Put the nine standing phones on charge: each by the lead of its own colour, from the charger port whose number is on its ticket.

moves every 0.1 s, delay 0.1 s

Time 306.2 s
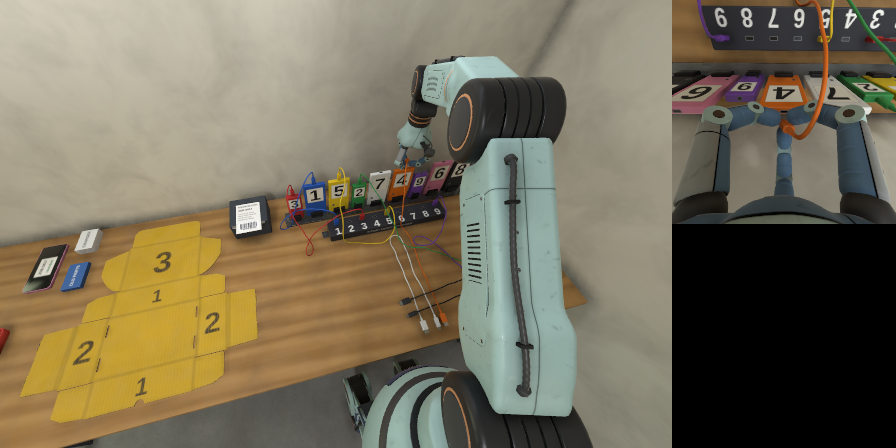C554 R552636407500600500404500528010t500488632i512506633m488507633e548547325

R499501500t500499500i499500499m501499499
R500502500t500506495i487493492m511494492
Rt500513488i478488482m521488482
R500501500t500518484i475486475m525486475
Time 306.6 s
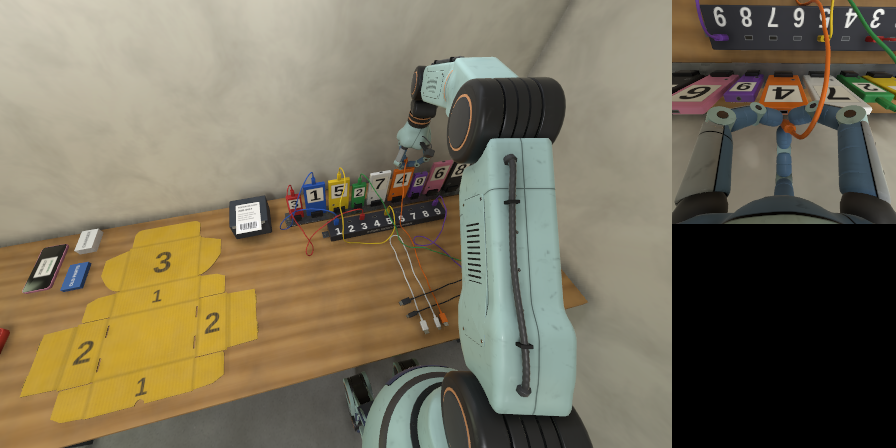C554 R552637407500600500404500528005t500491631i509505631m489506631e548547326

R500501500t500516487i477490478
R500502500t500514489i477493480m521485479
R500503500t500512491i478495482m518485482
R500505500t500509494i481497487m514486487
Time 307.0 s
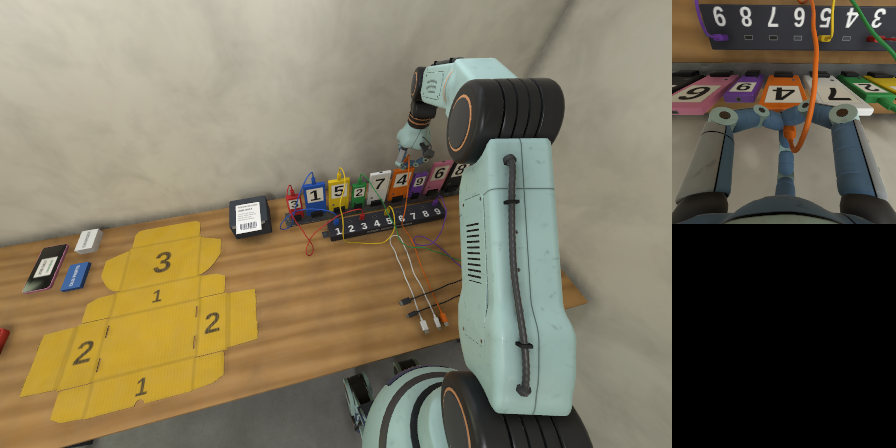C554 R552637407500600500404500528001t500493629i509500629m493508629e548547326

R500508500t500508495i482499488m513486488
R500510500
R500510500t500509494
R500504499t500510493i480498486m514486486
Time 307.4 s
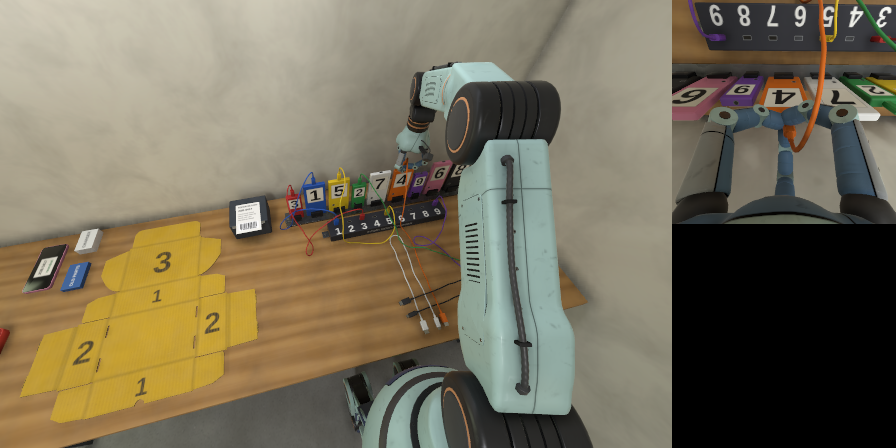C554 R552640408500600500404500528001t500493629i509500630m492507630e548549327

R499500499t500508494i485495489m513490489
Rt500503498i494499497m505496497
R500499500t500499500i501500500m500501500
Rt500497500i502502500m498501500
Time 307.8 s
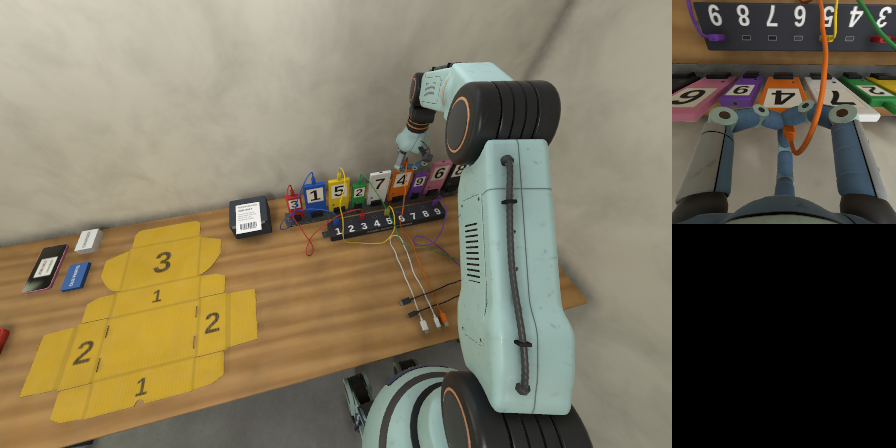C554 R552640407500600500404500528002t500492630i509500630m491507630e548548326

R500499501t500495500i504503500m496502500
R500498500t500492501i506507501m493503501
R500497500t500493502i507508502m492503502
R500497500t500495502i504507502
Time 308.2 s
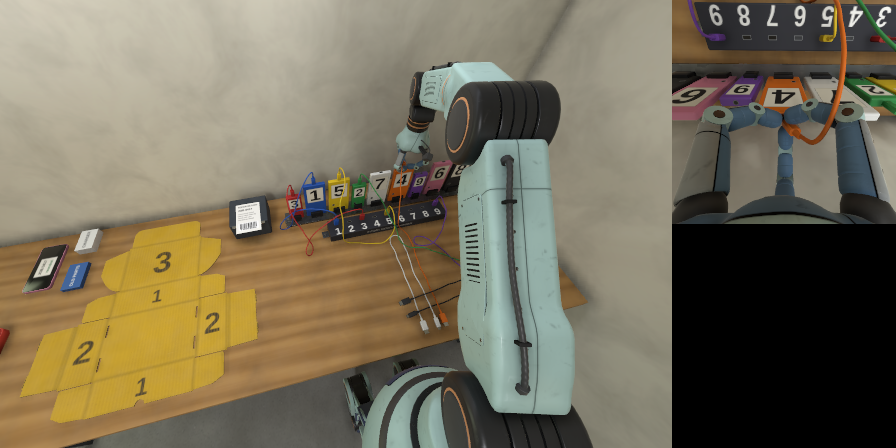C554 R552639407500600500404500528017t500484631i516506631m485510631e548548326

Ri501503501m498500501
Rt500498501m501499501
hold
Ri499500500m501499500
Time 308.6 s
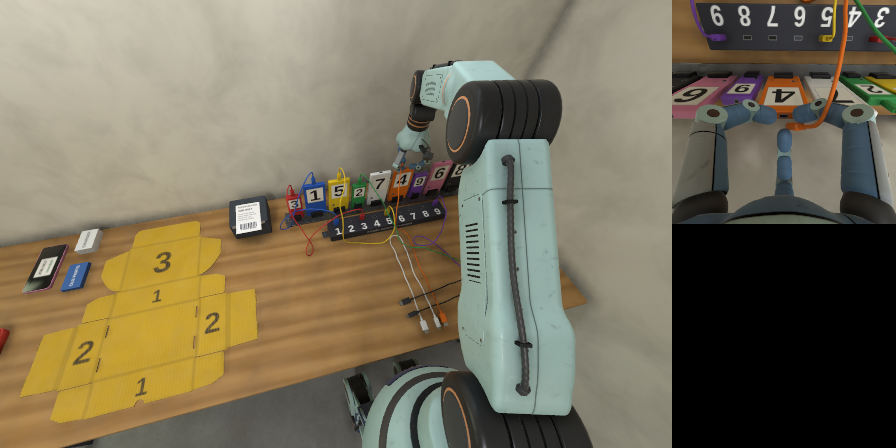C554 R552639407500600500404500528022t500482632i517509632m483510633e548548326

hold
Rt500502500i498499500m502498500
Rt500505500i496498500m504497500
Ri496498500
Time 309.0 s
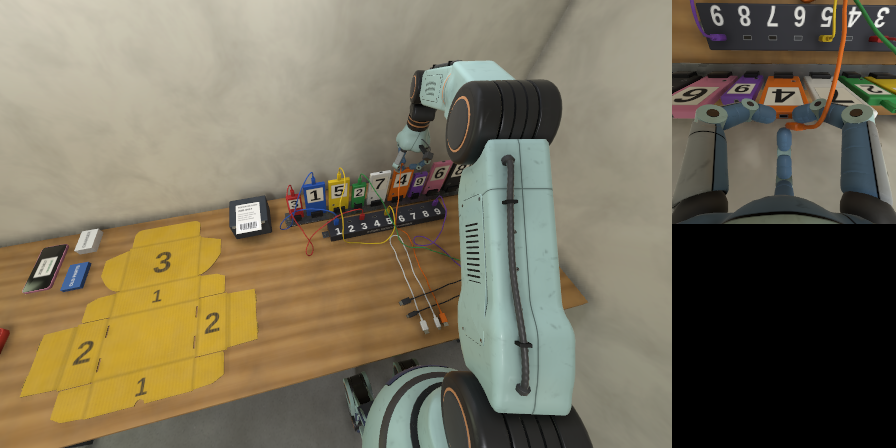C554 R552639407500600500404500528018t500483632i516509633m485509633e548548326

Rt500504500i496498500m502499500
Rt500504500i495498500m500501499
Rt500504500i495498500
Rt500504500i495498499
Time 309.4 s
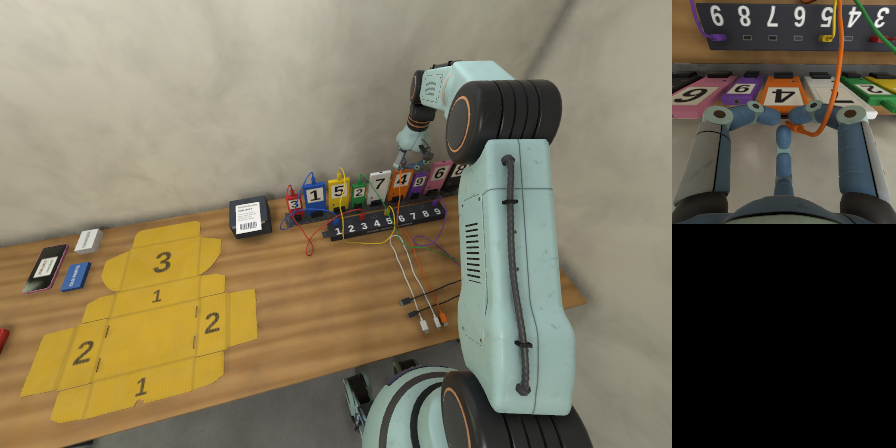C554 R552639407500600500404500528011t500489632i511506633m485508633e548548326

Rt500504500i495497499
Rt500504500i495497499
Rt500504500
Rt500505500i495498500
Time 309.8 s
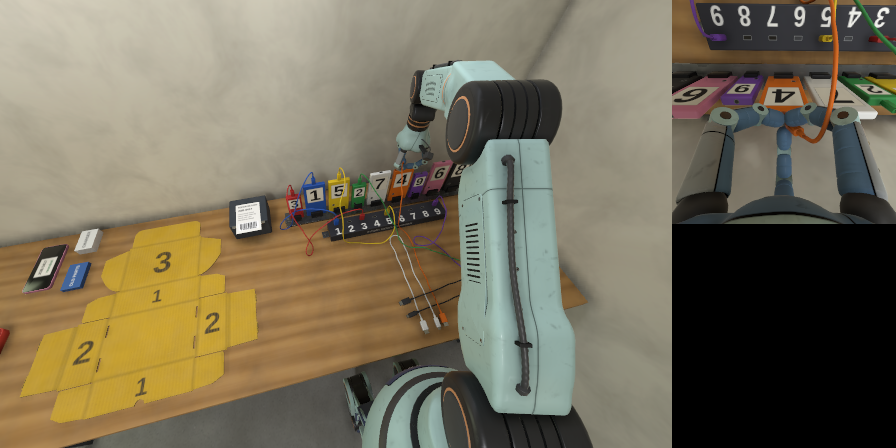C554 R552639407500600500404500528006t500493633i507504633m485509633e548548326

Rt500505500i495497500
Rt500506499i494496499
Ri494495498
Rt500504497i495496495m503498499
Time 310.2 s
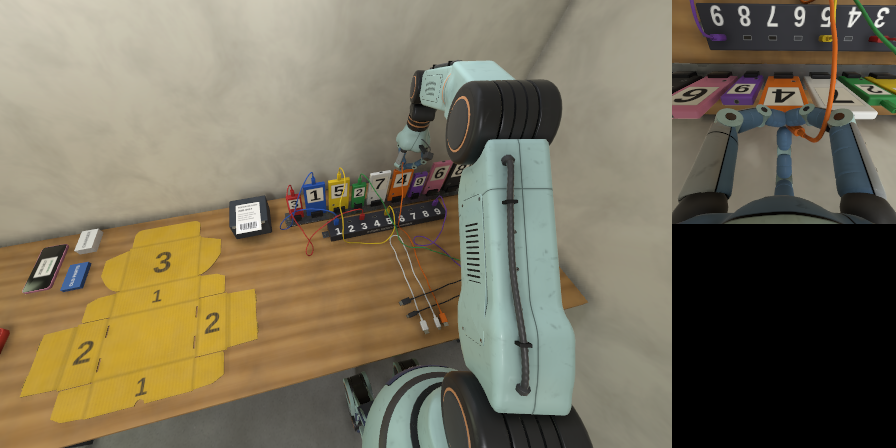C554 R552639407500600500404500528004t500495635i506505636m485509633e548548326

Rt500506495i492494493m506496497
hold
hold
R500499500
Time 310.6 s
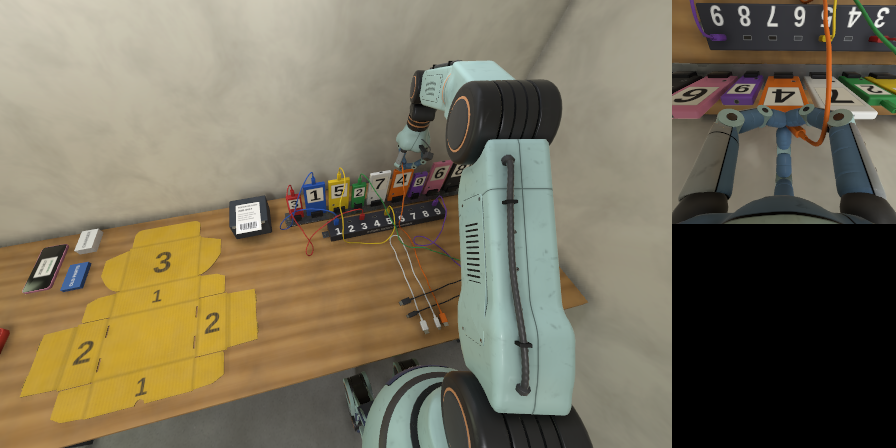C554 R552639407500600500404500528002t500496634i506505635m487507632e548548326

hold
hold
hold
R503498489
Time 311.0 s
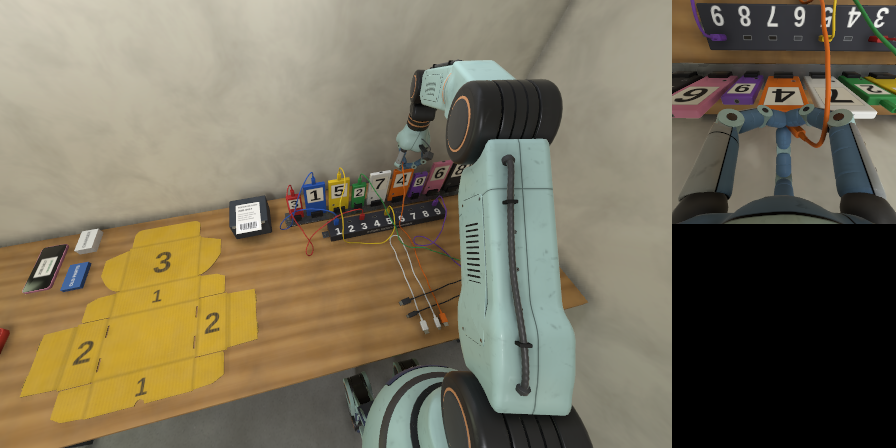C554 R552639407500600500404500528002t500496634i506505635m487507632e548548326

R506496477500501500500
R509496469500504500500
R511499466500508500500
R515504463499513500500
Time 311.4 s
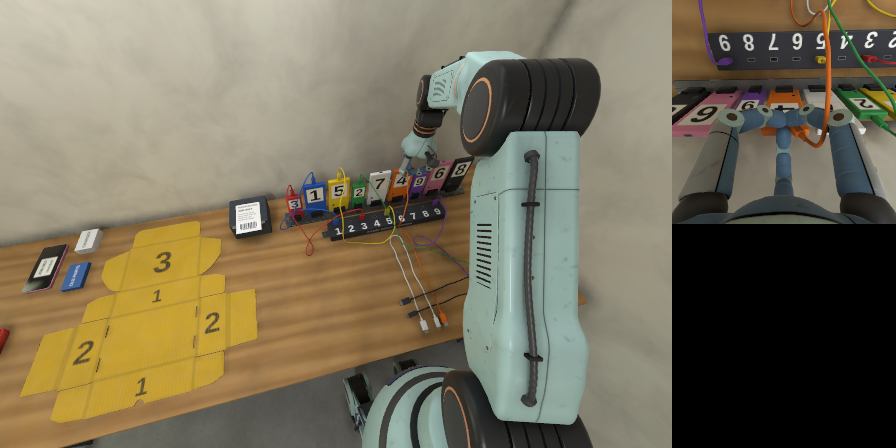C554 R556638393500600500407500536002t500496634i506505635m487507632e549537318

R518508459499519500500
R519509457499522500500
R519509458499522500500
R519510458499522500500
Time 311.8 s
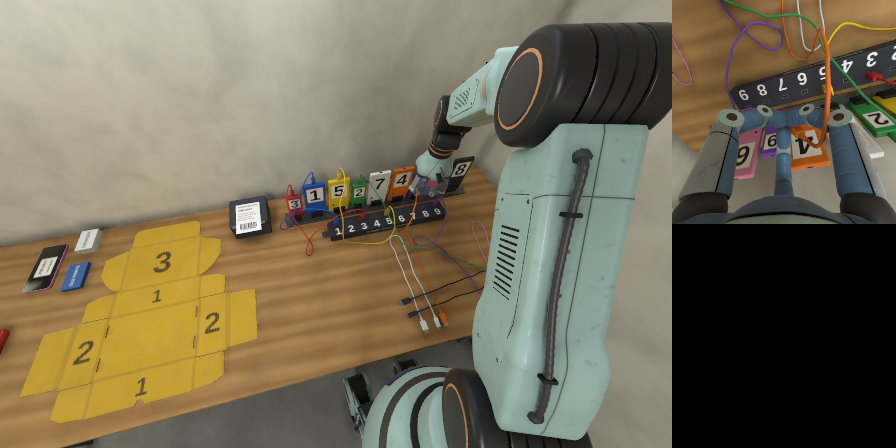C554 R564642375499600500423500564002t500496634i506505635m487507632e552528309

R520510457499523500500
R519512458500524500500
R518516459500524500500
R517520462500524500500
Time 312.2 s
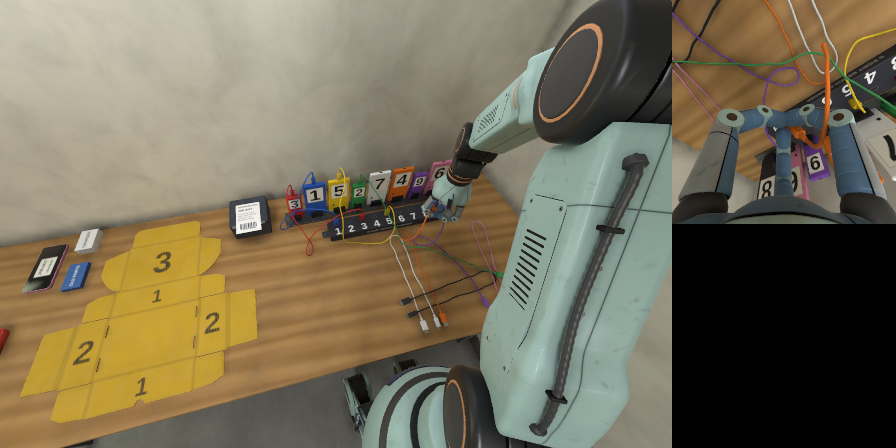C554 R572649357499600501450499587002t500496634i506505635m487507632e555522302

R515524466500523500500
R513527470500522500500
R512530471499521500500
R512532473499521499500
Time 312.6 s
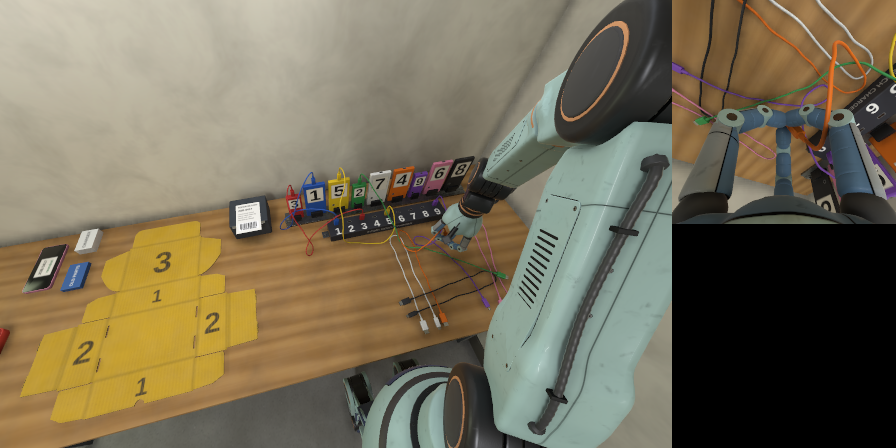C554 R577659345499600501477499597002t500496634i506505635m487507632e560523303

R511532474499520499500
R508530480499515499500
R505528487500510499500
R502525494500505499500
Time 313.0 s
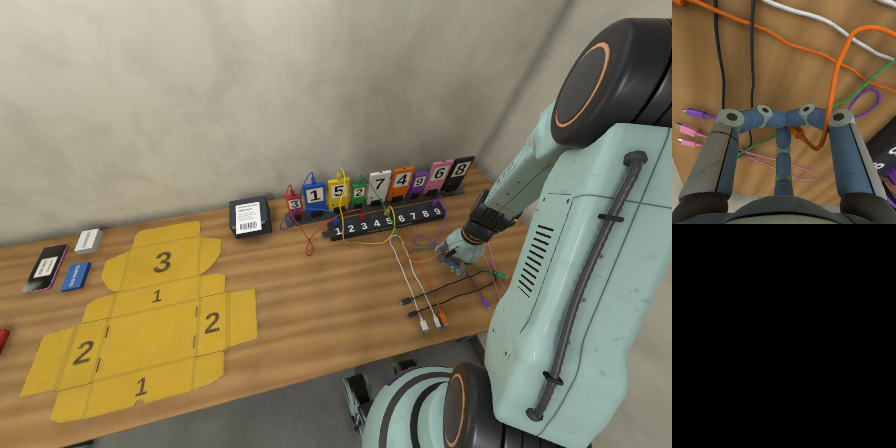C554 R581674336500600500502500600002t500496634i506505635m487507632e565530309

R501522498
R500517500
R500510500
R500504500t500498498i499498496m500501499
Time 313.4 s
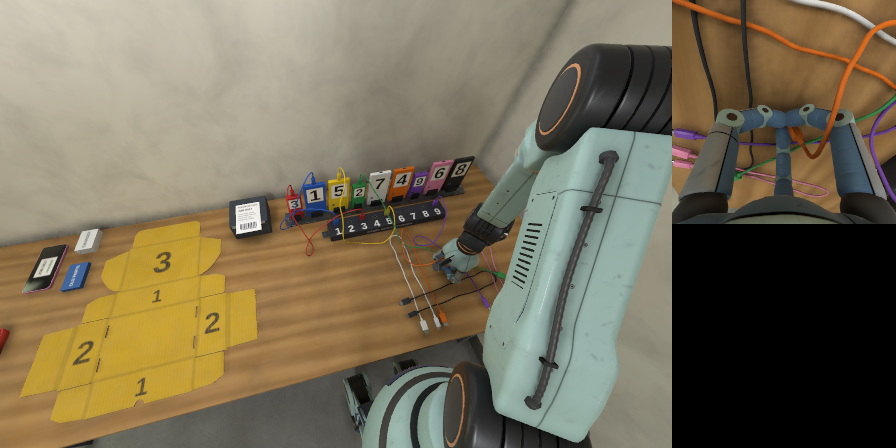C554 R581680336500600500502500600000t500496634i505506635m489506631e567535314

Rt500484501i512505498m490506502
Rt500477499i521509498m484509502
Rt500477500i520510500m486508502
Rt500486499i513507500
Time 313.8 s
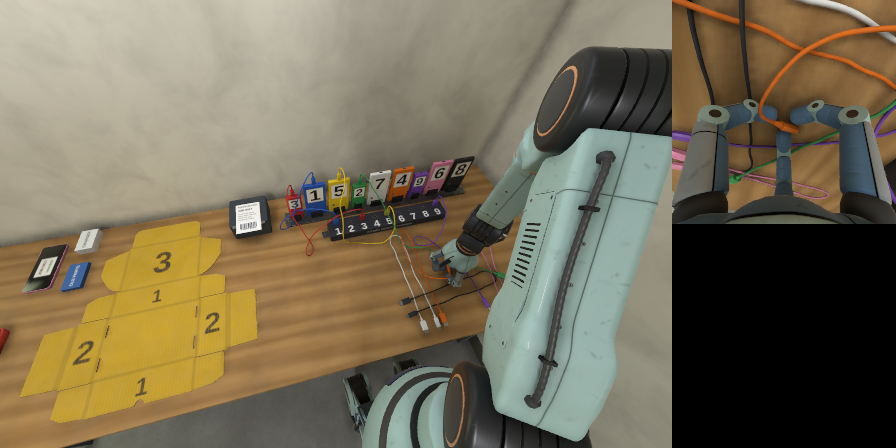C554 R581680336500600500502500600034t500475633i521512633m477513632e567535314

hold
hold
hold
hold
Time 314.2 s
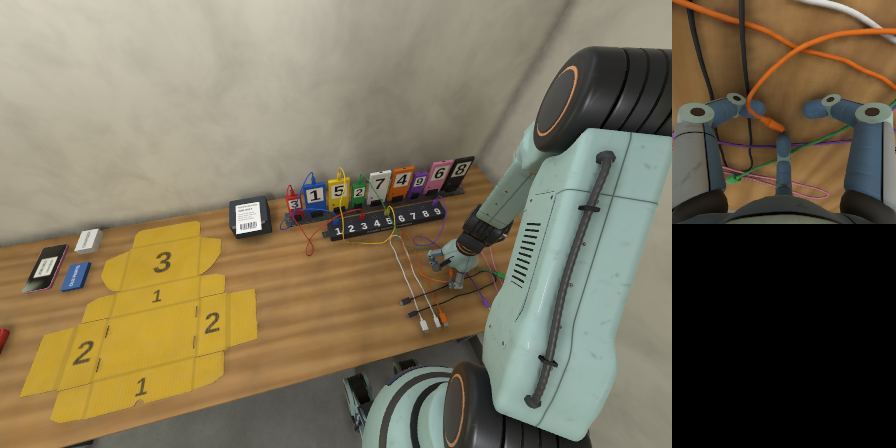C554 R581680336500600500502500600046t500469633i527515633m473515633e567535314

hold
R500499500
hold
hold
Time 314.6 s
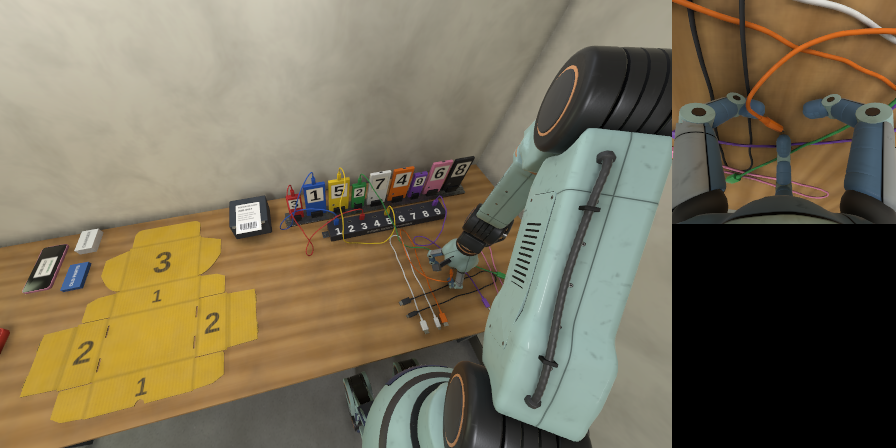C554 R581680336500600500502500600046t500469633i527515633m473515633e567535314

R499499500
hold
hold
hold
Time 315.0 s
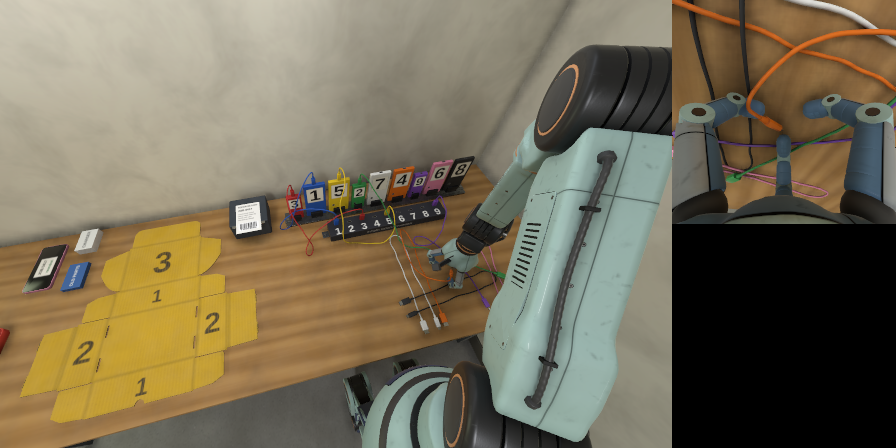C554 R581679336500600500502500600046t500469633i527515633m473515633e566535314

R501499500
hold
hold
hold
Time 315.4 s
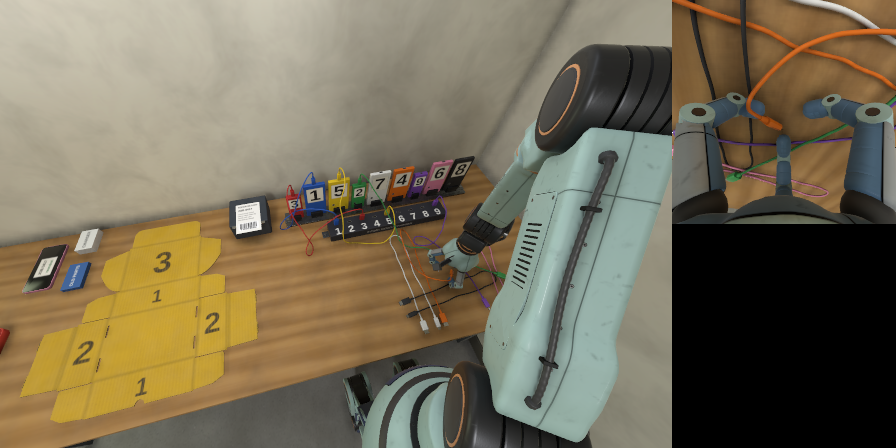C554 R581679336500600500502500600046t500469633i527515633m473515633e566534313

hold
R500500498t500498503i507504508m493504508
R501499496t500492511i511507514m489507514
R501499495t500488513i510506512m490506512
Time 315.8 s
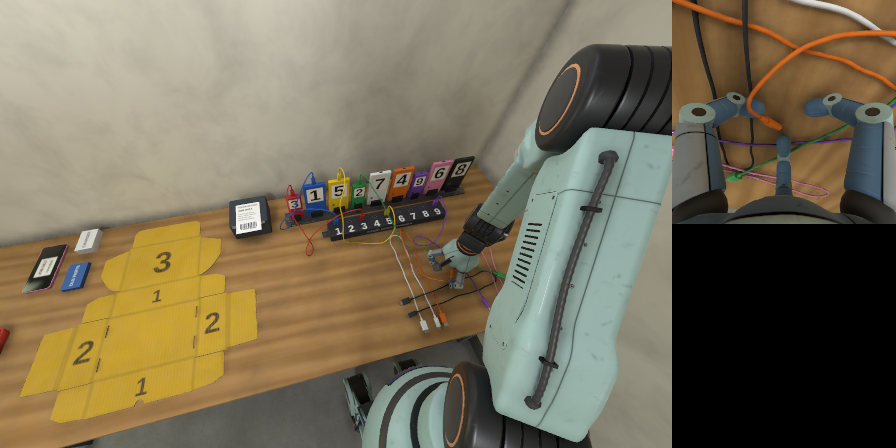C554 R582678335500600501502499600056t500464640i531519641m470518641e567534313

R501501495i508504508m491505508
R501505495t500494504i510504505m490504505
R501506494i510503504m490504504
R501506494t500491500i510503504m489503504
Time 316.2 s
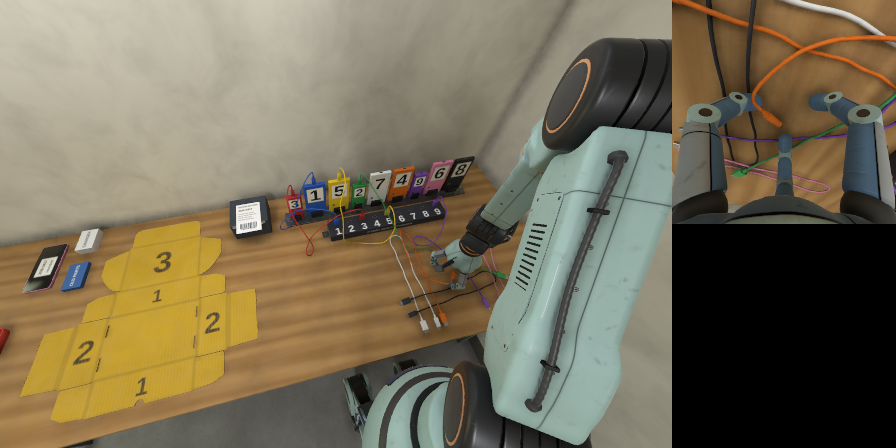C554 R582677333501600501502499600065t500460646i535523646m466523646e567532311

R501506494t500493499i510502503m489502503
R501500495t500498499i510500502m489501502
R501493496t500500501m490500501
R501486498i503499500m495500500
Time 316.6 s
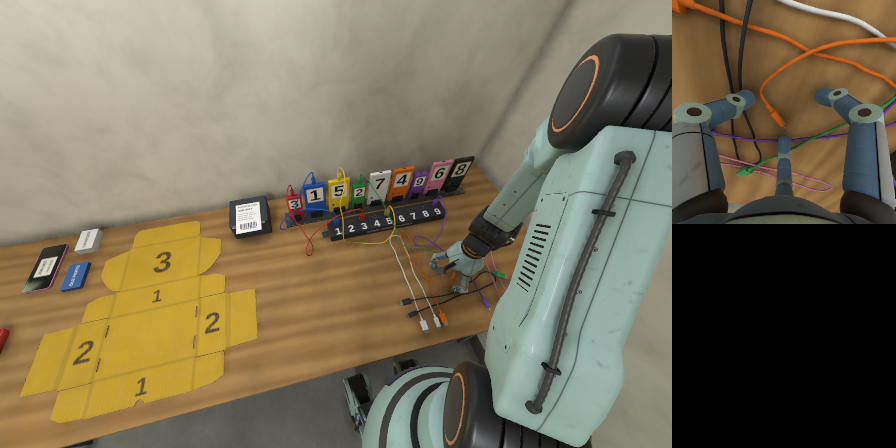C554 R582674332500600501502499600080t500455646i544523648m456524648e566531309

R500481499i496499499m504499499
R499482500i494499499m506498499
R500484500i495499498m506498498
R500490500i497499499m503499499
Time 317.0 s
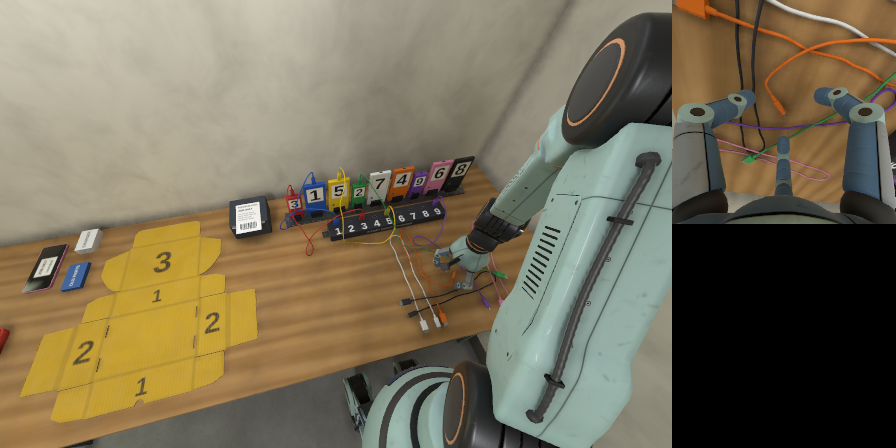C554 R582668332500600500502500600074t500456646i539522647m460522647e564525304

hold
hold
hold
R507492509501497500500t500507494i490494486m511494486
R513483518503493499500t500512489
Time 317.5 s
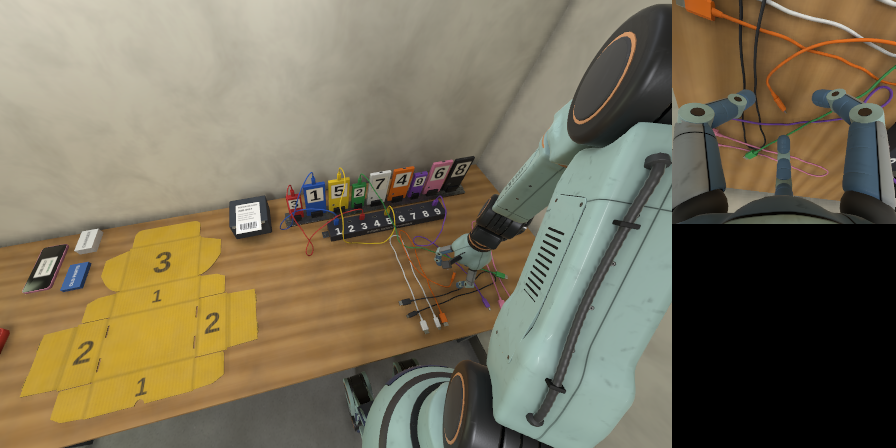C554 R582667332500600500501500600071t500456646i538522646m462522646e564524303

R519475525504488498500t500512487i491495488m509495488
R523470530505486497500t500510492i491495496m508495496
R525467534505485496500i490495499m509495499
R525467534504484496500i490494500m510495500
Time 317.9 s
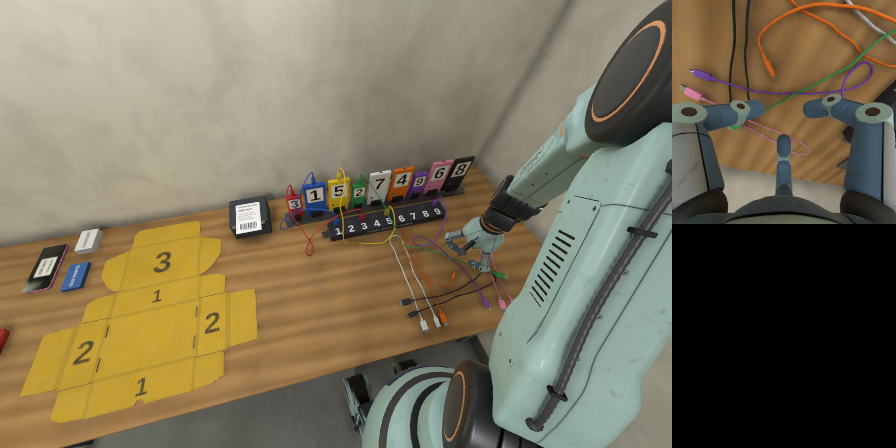C554 R591655344503600507483494598041t500471633i524514633m475514633e564521298

R524468534504484495500t500503500i495497500m505497500
R523469533503485494500t500505500i497498500m504498500
R519474527502488495500t500507500
R514482519502491497500
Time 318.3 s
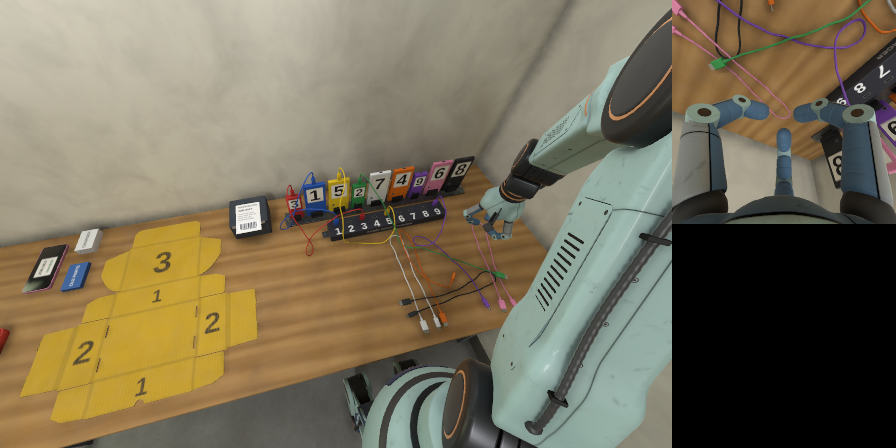C554 R602641358508599513461491591026t500476633i517510633m483510633e564520297

R508491510501495498500t500505500
Rt500501498i497498498m503498498
Rt500500499i499500499m500500499
Rt500501500
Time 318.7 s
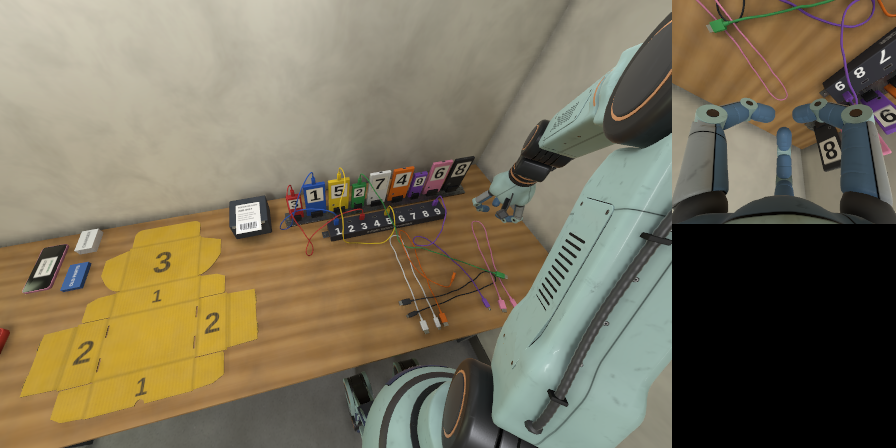C554 R605637362510598514455492589020t500480632i516509632m485509632e565520297

Ri501501501m499501501
hold
B498502500
B492508500
B485515501
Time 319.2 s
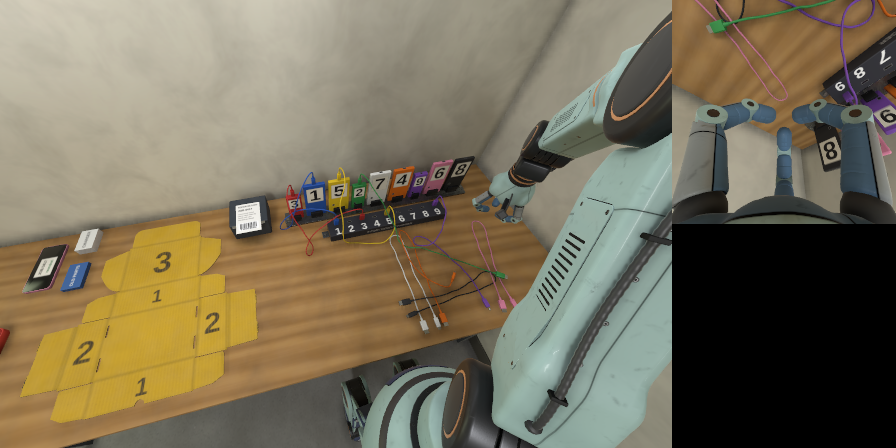C555 R604638362510599514455492589021t500482633i516510633m484510633e564520295

B477523501
B471528501
B468531501
B468532501
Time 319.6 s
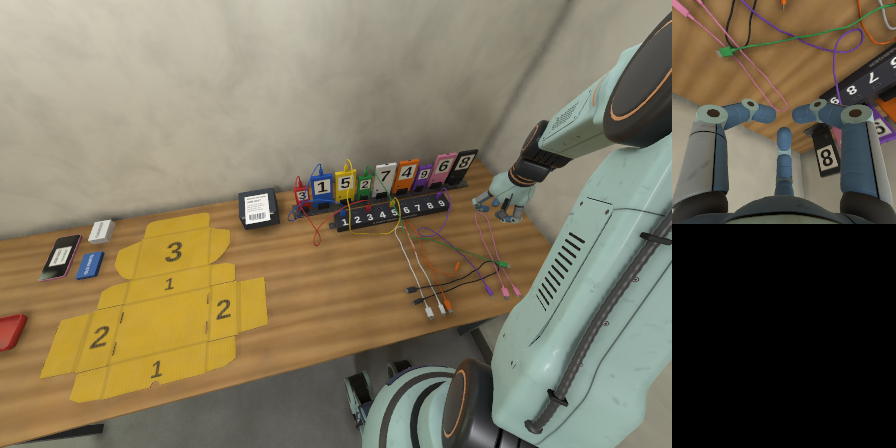C554 R604638362510598514455492589021t500482633i516510633m484510633e564520295

B470530501
B474526501
B480520501
B488512500
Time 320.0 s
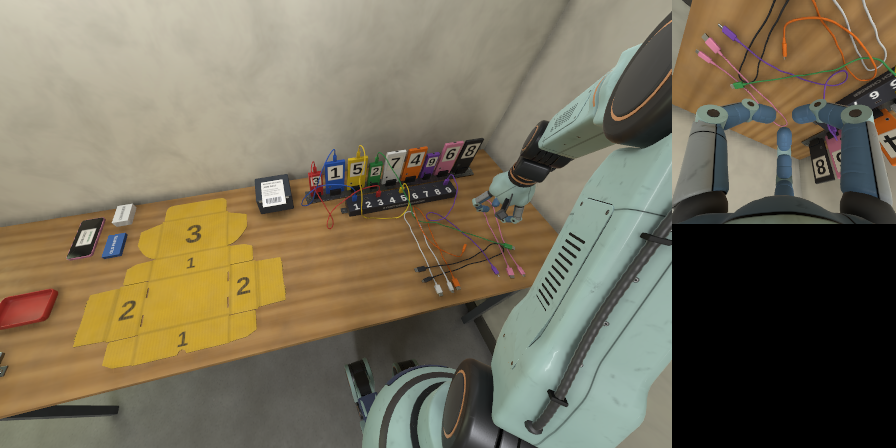C554 R605637362510598515455491589021t500482633i516510633m484510633e565520297

hold
hold
hold
hold
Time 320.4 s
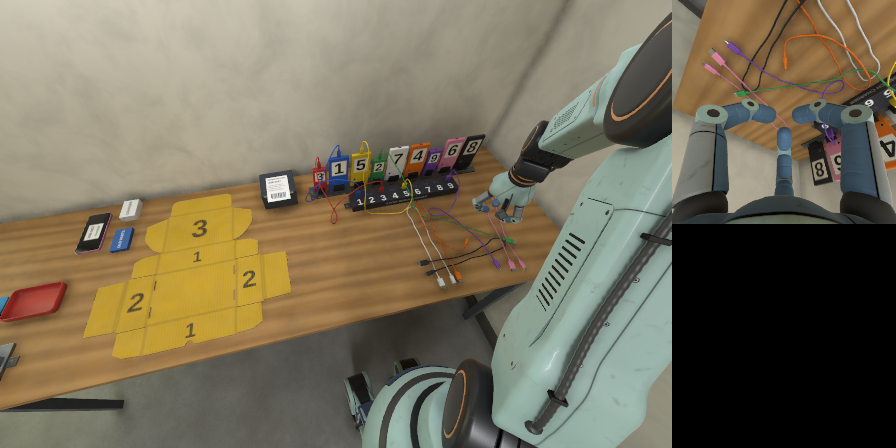C554 R604638362510598514455491589021t500482633i516510633m484510633e565520296

hold
hold
hold
R500513501
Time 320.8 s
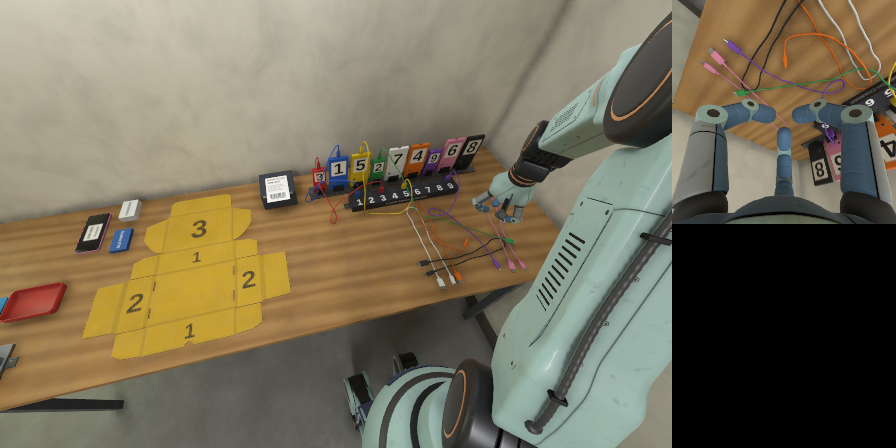C554 R604638362510598514455491589021t500482633i516510633m484510633e565520297

R499528500500499501500
R499538501
R500542501500499500500
R499545501500498500500
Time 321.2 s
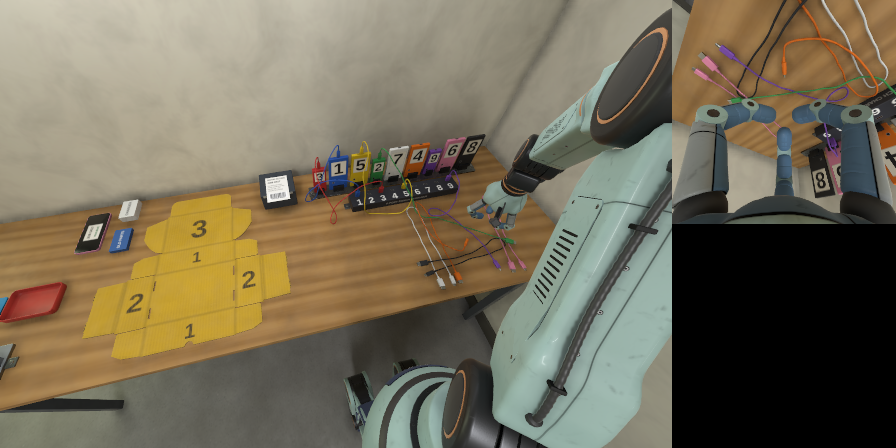C554 R604650362509599514454491588021t500482633i516510633m484510633e569527304

R499543501
R499538501501499499500
R499530500
R500516500500499499500
